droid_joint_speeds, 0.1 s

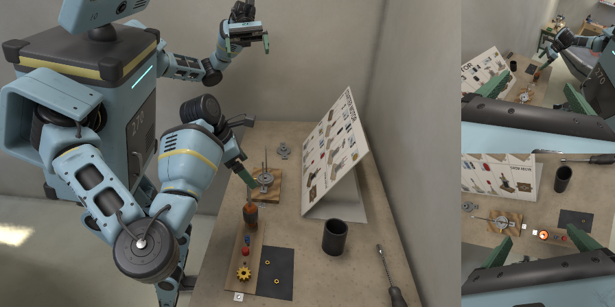R joints 71 42 -56 136 -127 102 61, 412 -156 229, 45 11 -89, 24 -97 0, 110. L joints 61 43 -8 114 -67 87 -26, 415 190 439, 8 -92 -39, -100 -9 0, 110. Torso joints 487. Base. Camera 455 -745 695, -11 81 -57, 99 8 -9

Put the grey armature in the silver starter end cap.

[-0.14, 0.07, -0.07, -0.02, -0.16, -0.15, -0.06, 0.00, 0.00, 0.00, 0.00, 0.00, 0.00, 0.00, 0.00, 0.00, 0.000, 0.000, 0.000, 0.00]
